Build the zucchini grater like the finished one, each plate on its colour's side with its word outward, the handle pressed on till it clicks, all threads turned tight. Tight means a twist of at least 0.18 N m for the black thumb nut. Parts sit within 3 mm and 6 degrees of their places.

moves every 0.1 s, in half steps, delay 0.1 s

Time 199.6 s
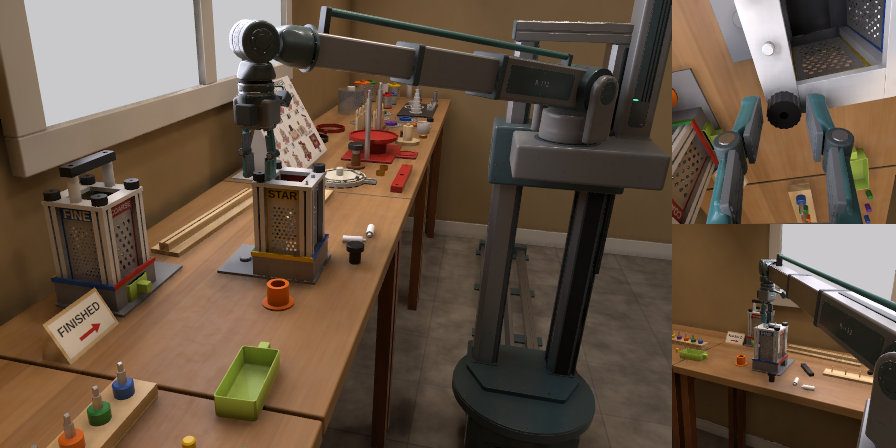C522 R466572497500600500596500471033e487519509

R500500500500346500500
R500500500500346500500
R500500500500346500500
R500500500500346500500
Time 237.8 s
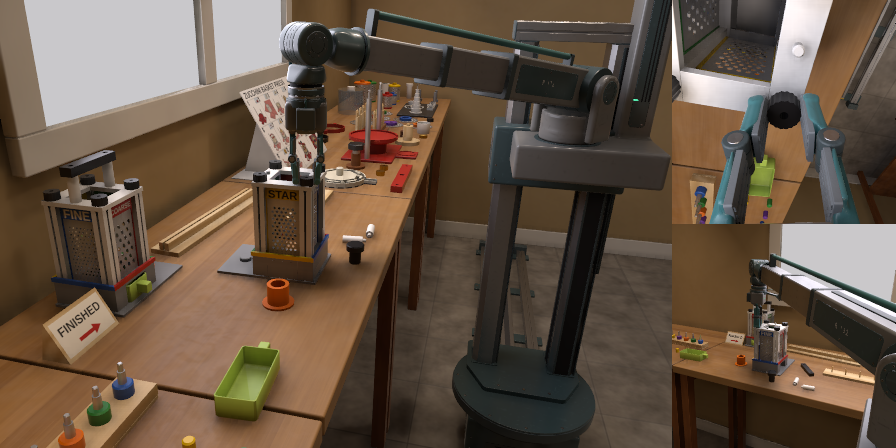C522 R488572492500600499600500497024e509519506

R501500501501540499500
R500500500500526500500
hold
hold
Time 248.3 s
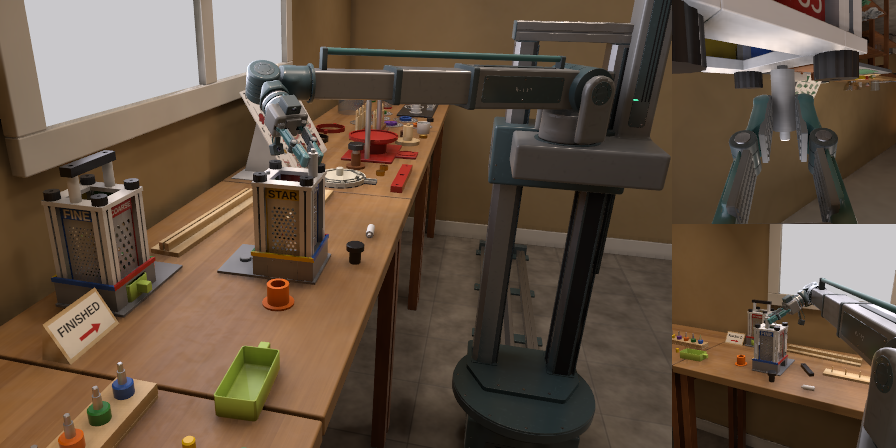C522 R489567505547550427584500554017e487540554

hold
R500506500
R500510500
R500514500
R499518499
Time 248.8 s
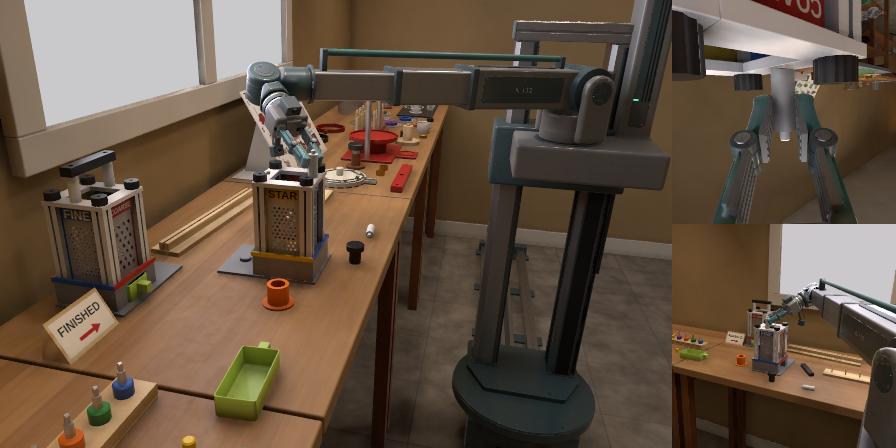C522 R489568505547549427584500554017e486541554

hold
R499518499
hold
hold
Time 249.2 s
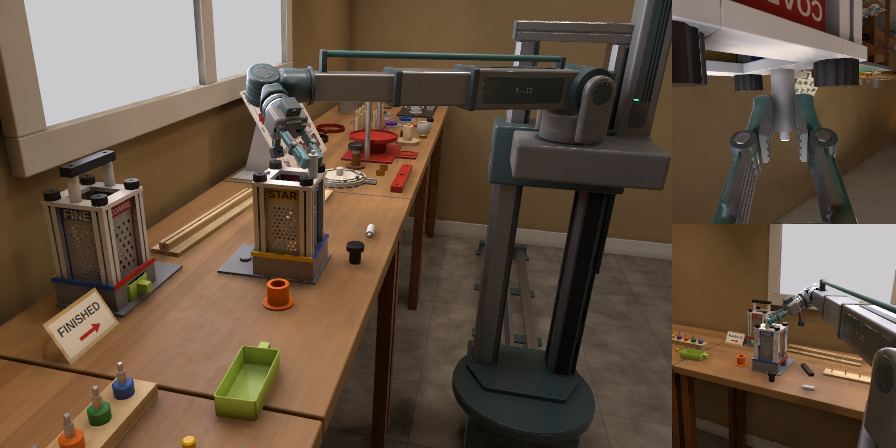C522 R489568505547548426584500554017e486542554

R500506500
R500498500
hold
R500496500
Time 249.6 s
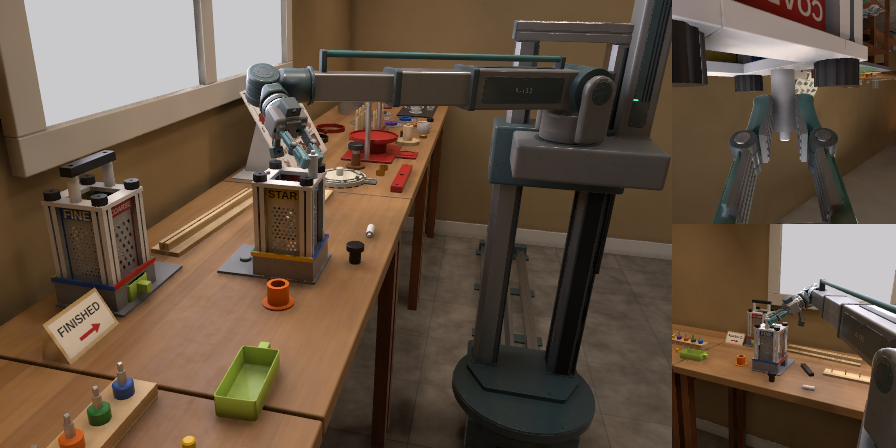C522 R489568505547549426584500554017e486541554

hold
hold
R500496500499500499512
hold
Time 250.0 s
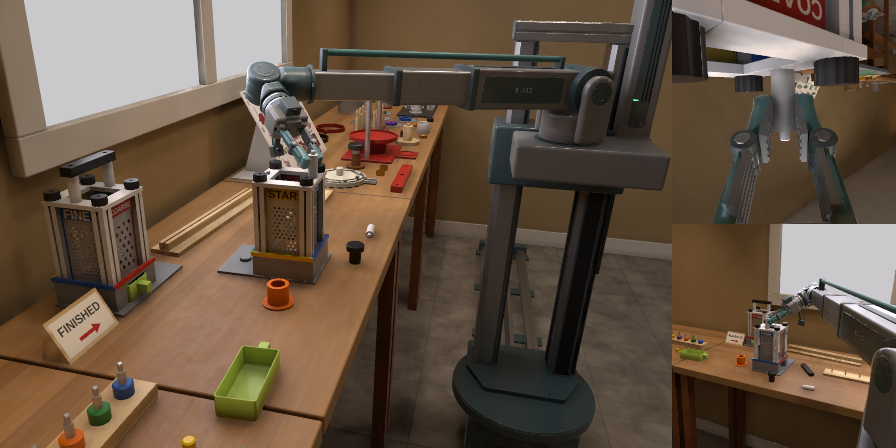C522 R489568505546550427584500554017e487540554

R500498500
hold
R494496508
R483484526
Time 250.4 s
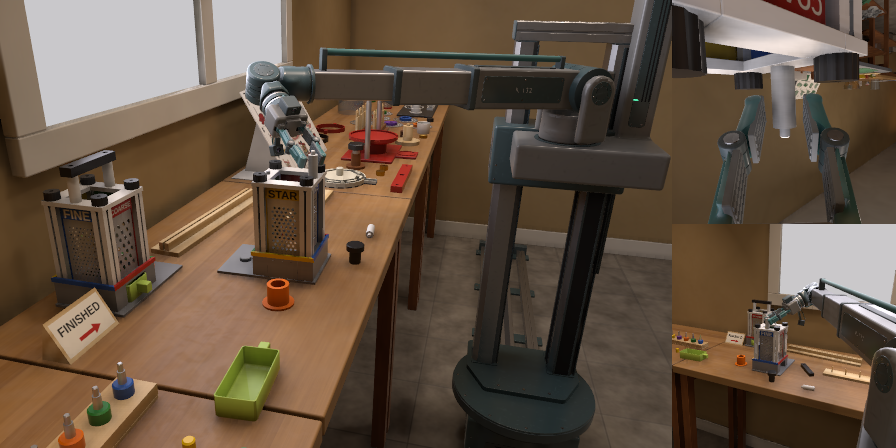C522 R489567505547549427584500554029e486540554

R480476543506500500505
R484476553513502502500
R503486568530504503500
R529500587551508505500
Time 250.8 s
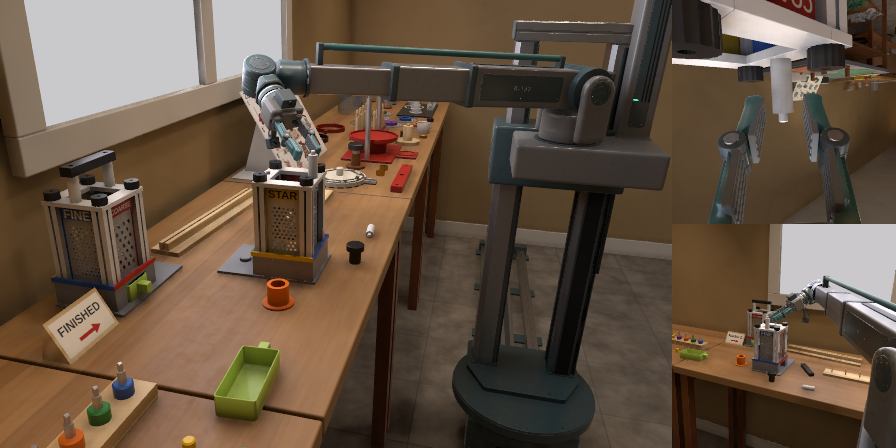C522 R486564511546551428585498553029e484537558

R556522604570514508500
R577546612586518513500
R591574604593522515500
R600598584593526518500
